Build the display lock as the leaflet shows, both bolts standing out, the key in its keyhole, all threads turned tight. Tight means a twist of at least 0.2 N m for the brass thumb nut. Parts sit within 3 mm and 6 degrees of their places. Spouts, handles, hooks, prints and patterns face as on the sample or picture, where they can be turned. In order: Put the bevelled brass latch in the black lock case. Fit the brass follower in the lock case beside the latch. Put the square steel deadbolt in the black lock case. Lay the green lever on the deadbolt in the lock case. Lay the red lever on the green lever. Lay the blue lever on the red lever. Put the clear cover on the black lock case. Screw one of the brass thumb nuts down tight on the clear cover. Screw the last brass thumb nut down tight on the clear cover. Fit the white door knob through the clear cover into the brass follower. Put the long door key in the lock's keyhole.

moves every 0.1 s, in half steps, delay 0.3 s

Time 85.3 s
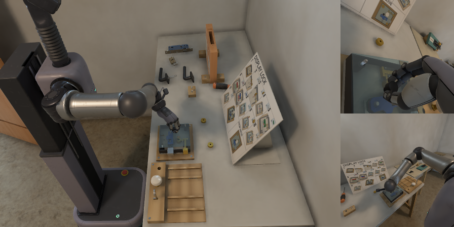C544 R484724454507599492570489430012t512526604i520551605m505551605r491537547e457643411

hold
hold
hold
R500500502502504500500
R500504502504510501500
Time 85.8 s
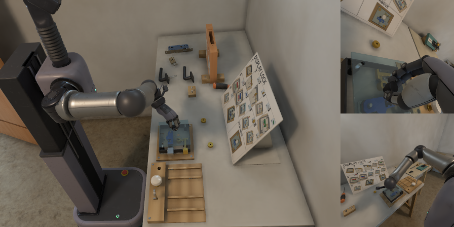C544 R484720454507599492570489429012t511526604i520551605m505552605r491537547e456641410

R500504502504510501500
hold
hold
Rt502516495
hold
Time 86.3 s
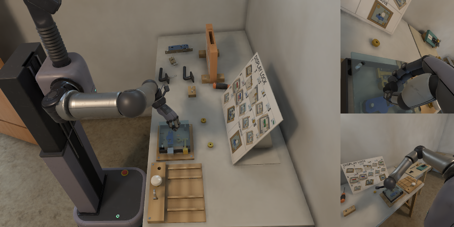C544 R484720454506600493567491426012t511526604i520551605m505552605r491537547e456642410

hold
R500500502
R500502500500502498500
R500506500e501514494
R500512500e502516499
R500518502
R498524501
R498522501
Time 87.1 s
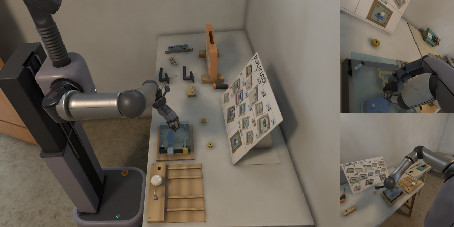C544 R484721454507600494566491425012t511526604i520551605m505552605r491537547e457643410

R500518502
Rt503516495
hold
hold
hold
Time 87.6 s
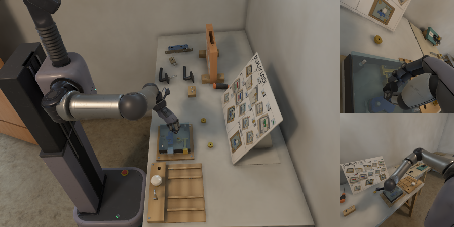C544 R484725454507600494566491425012t511526604i520551605m505552605r491537547e457646411

R500500502t502508498i499496499m500496499
Rt499500500i500499500m500499500
Rt500499500i500501500m500501500
Rt500498500i500503500m500503500
Rt500497500i500504500m500504500
Rt501493500i500508500m500507500r500499502
Rt501494500r500499504
Rr500499504
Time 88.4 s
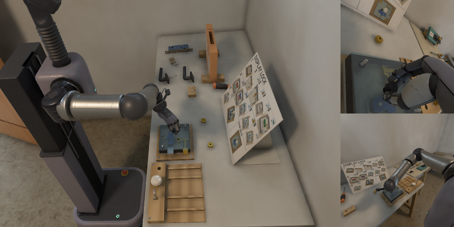C544 R484726454507600494566491425017t511524604i520553605m505554605r491537547e457646411

Rm501501500r500499505
Rr500499504
Rr500499504
hold
hold
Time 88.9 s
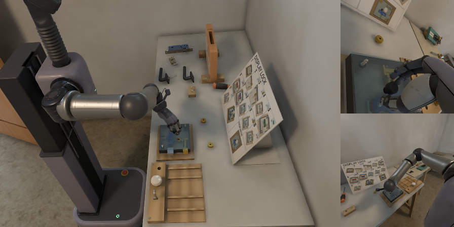C544 R484726454507600494566491425030t512518604i520560605m505560605r491535552e457646411

R500480500
R502462500502496500500
R516442496501488502500
R533438490501478502500t500496500i500504500m500504500
R565450479499460504500
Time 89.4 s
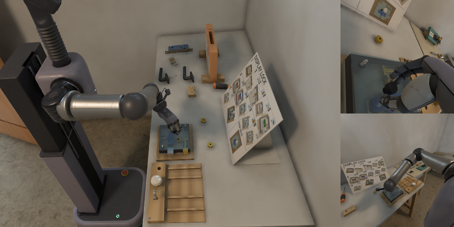C544 R484724454507600494566491426030t512518604i520560605m506560605r491534555e457644410

R592472469501444506500
R613494460500430508500
R622506456502424509500m500501500
R626514457502422507500e478520445
R622520458504424507500
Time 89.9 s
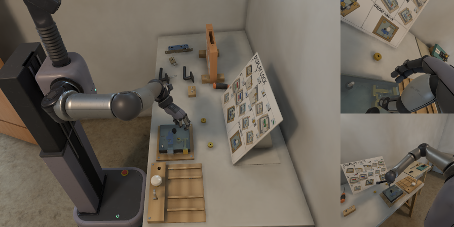C544 R497716450504600496584494446038t512514604i520564605m506564605r491534555e453638401

R604536464503434505500
R581548471503448503500
R550558481501468502500
R527554492502482500500
R511536498
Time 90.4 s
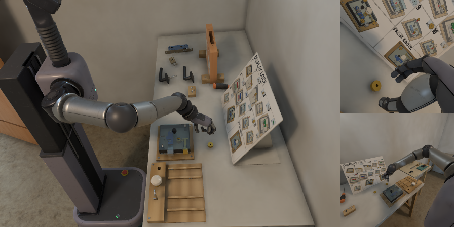C544 R519721442500600499600500491038t512514604i520564605m506565605r491534555e450642394

hold
R500506502
hold
hold
hold
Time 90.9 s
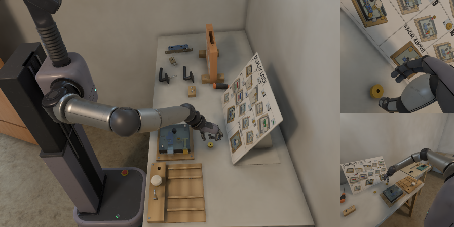C544 R523728441499600500600501499038t512514604i520564605m506565605r491534555e452647395

R498512501
R498526501
R498538501
R499544504
R499542504
R500536502
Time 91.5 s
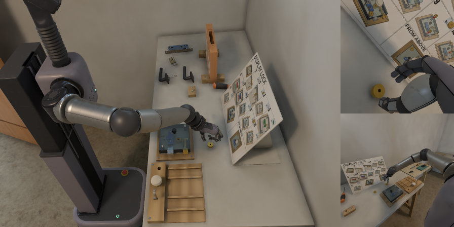C544 R523730441500600500600500499038t512514604i520564605m506565605r491534555e452648396

R498524501
R498512501
hold
Rt501505500i500496500m500495500
Rt501512500i500488500m500488500
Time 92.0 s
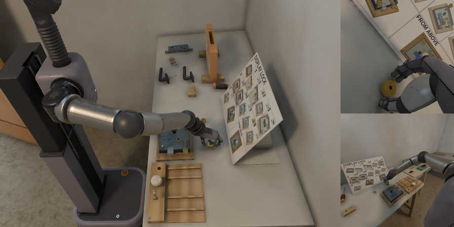C544 R523738441499600500600501499038t512514604i520564605m506565605r491534555e453652398

Rt500512500i500488500m500487500
Rt500502500i500498500m500498500
Rt500508498i499497499m499497498r500500499
Rt502517494i499494497m499493496r500500497
Rt502521493i499490497m499490496
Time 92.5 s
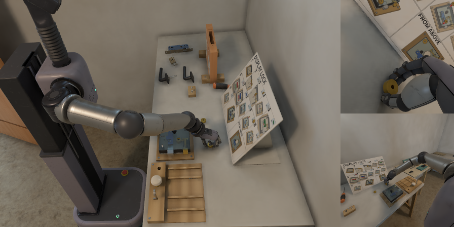C544 R522738441500600500600500499020t513522605i520555606m506555606r491534555e453652398

Rt502518494
Rt501518494i498490497m500489496r500500498
Rr500500498
Rr500500498
hold
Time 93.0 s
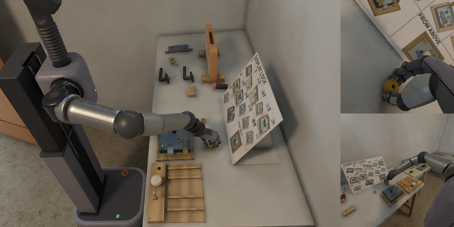C544 R522738441499600500600501499018t513525604i520554605m504555605r492534552e453653398

Rr500501498
R500488502
R500470502
R494442501498498500500r500501498e488468481
R484414500498494500500
R459404498498484500500
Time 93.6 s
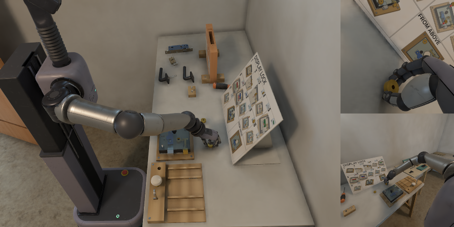C544 R523737441500600500600500499018t513524604i519554605m505555605r492535549e453652398

R425412494500470500500
R393432490500458500500
R373450489500448500500e418462406
R361460489500444500500e411478408
R357466488500442500500t500519493i499491497m500490496
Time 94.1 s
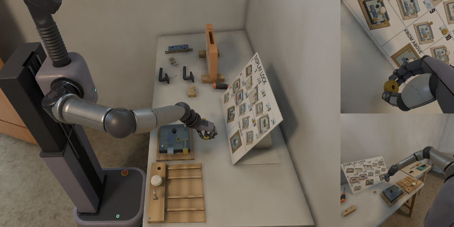C544 R514722440500600500599500511018t513524604i519554605m505555605r491536547e446641388

R357468488500442500500
R356470489500442502500
R368484492500446502500
R386506495500452502500e419520451
R417528496500464500500
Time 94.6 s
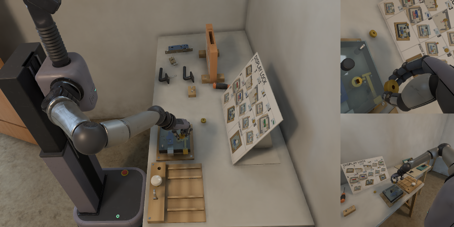C544 R487714437501600499588500547017t512524604i520554605m505555605r491536547e427637371

R449544500500478500500
R473542500
R489530502500496502500
hold
hold
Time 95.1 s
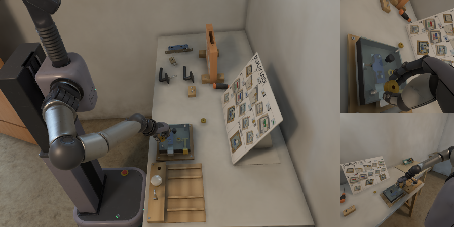C544 R471719436501600499575500567017t512524604i520554605m505555605r491536547e417642364

hold
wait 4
R501500504
hold
hold
hold
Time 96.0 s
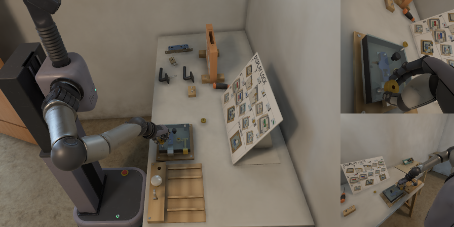C544 R470721436500600499574500567017t512524604i520554605m505555605r491536547e418642364

hold
R500500500
R500504500502500500500
R500510500
R500514502
R500518502
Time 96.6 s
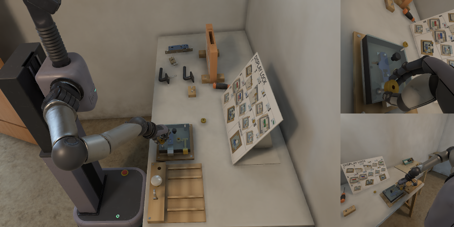C544 R470721436500600500574500567017t512524604i520554605m505555605r491536547e418642364

R500518502
R500516502
R500512502
R501510502
R502508500
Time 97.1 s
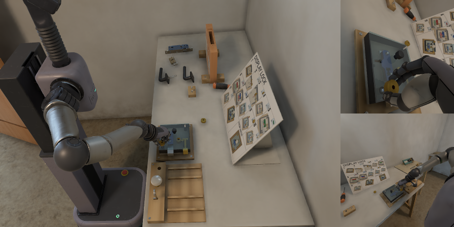C544 R470724436500600500574500567017t512524604i520554605m505555605r491536547e419643365

hold
hold
hold
R502500500
hold
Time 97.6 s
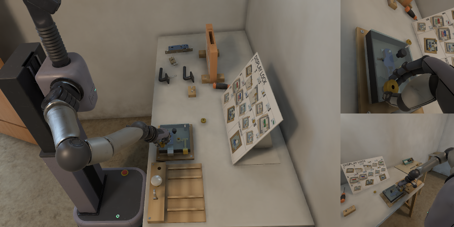C544 R470726436500600500574500567018t512524604i520554605m505555605r491536547e420644365

hold
R502500500498516500500
R502500500498536500500
R500500500498574501500
R502500500500608500500
R502500500500632498500e564534532
R502500500501642496500
R502500500501646496500
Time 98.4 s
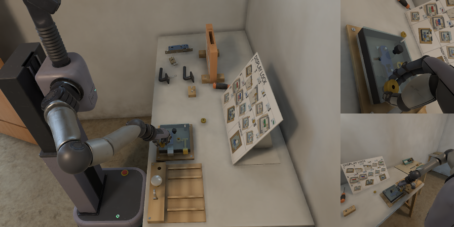C544 R470726436499600499591502542018t512525604i520554605m505555605r491536547e421648365

R502500500500646498500e609530586
R500500500498648500500
R500500500498646500500
R498500500498646501500e576502593
R498500500498646501500
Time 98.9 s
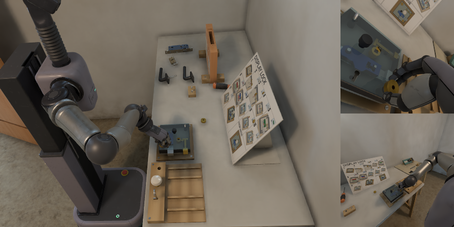C544 R471726436500600501586501448018t512524604i520553604m505554605r491536547e440654378

R496498501498646501500
R498498501498646501500t503520493i499493498
R498498501498646501500
R498498501500646500500
R498498501500646500500
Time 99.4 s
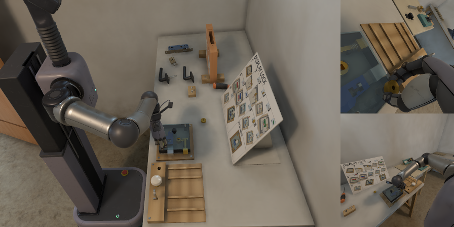C544 R471726436500600501504501400018t511524604i520553604m505554605r491536547e451656393

R498498501500646500500
R498498501500644500500
R498498501500644502500e494446482
R498498501500644502500
R500498502498646500500
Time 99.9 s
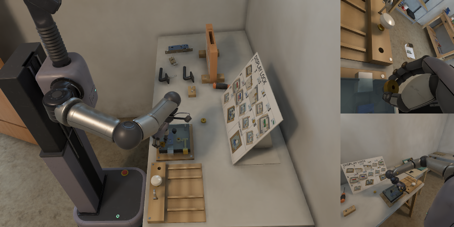C544 R471726436500600500418500442018t512524604i520553605m505555605r491536547e450661393

R500498502498646500500
R500498502500646500500
R500498502500646500500
R500498502500646500500
R500498502500646500500
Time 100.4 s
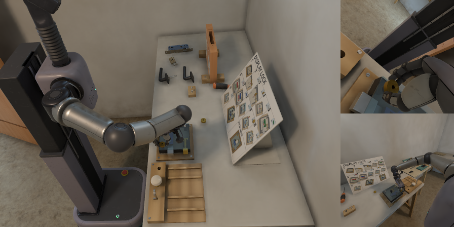C544 R471726436500600500407500536017t513524604i520553605m505555605r491536547e445654384

R501498502502644500500
R501498502502642500500
R502498500502636500500
R501498502502602499500
R501498502502560499500
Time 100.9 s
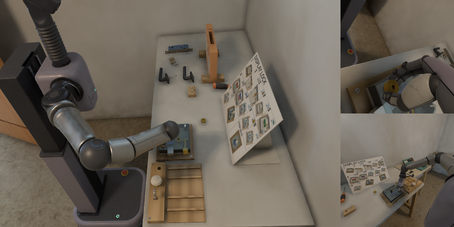C544 R471726436500600499479501598018t513524604i520554605m505555605r491536547e428653369

hold
R501498502
hold
hold
hold
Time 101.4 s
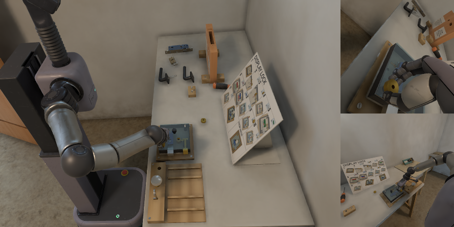C544 R471726436500600501524499597018t513525604i520554605m505555605r491536547e421651365

Rt501511497i499495499m500494498
Rt500501500i500499500m500499500
R501498502498496500500t500499500i500501500m500501500
R501498502498494500500t500498500i500503500m500503500
R500500502500492500500t500497500i500504500m500504500
R500500502500488500500t500497500i500504500m500504500
R500500502500476500500
R500498502500458500500t500498500r500499503
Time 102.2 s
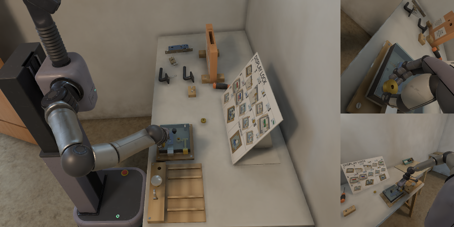C544 R471726436500600500522500598024t513521604i520557605m506558605r491536547e421651365

R500500502500426500500i500501500r500499504
R500500502500394500500r500499504
R500500502500370500500t500499500i500501500r500499505
R499498504500358500500r500499504e589512567
R499496504500354500500
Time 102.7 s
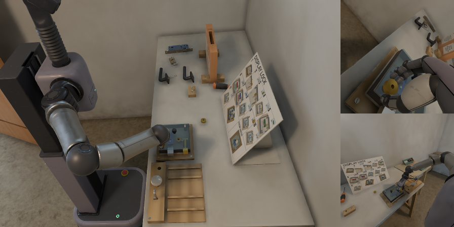C544 R471726435500600500488500599029t513519604i520560605m506561605r492535551e427652368

R499496504500354500500r500500502
R500496502500354500500r500500501
R498498501500354502500
R498498501500354502500
R498498501500354502500
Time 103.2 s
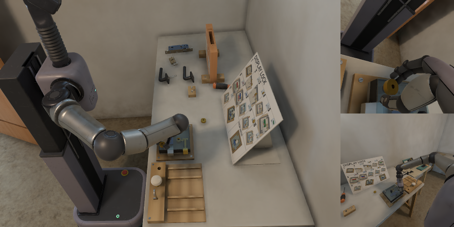C544 R471726436501600500411501546030t513518604i520561605m506561605r492534555e443653382

R500498502500354500500e535488560
R500498502500354500500
R500498502498354500500
R498498501498354500500
R497498503498354500500
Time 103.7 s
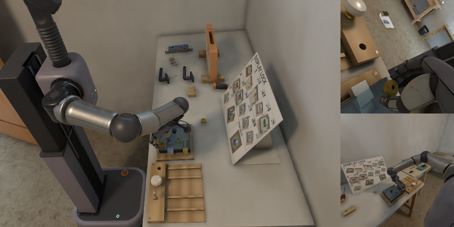C544 R471726436500600501413500450030t513518604i520561605m506561605r492534555e452651396

R498498501500354500500e496470499
R500498502500354500500
R500498502500354500500
R500498502500354500500
R498498501500354500500
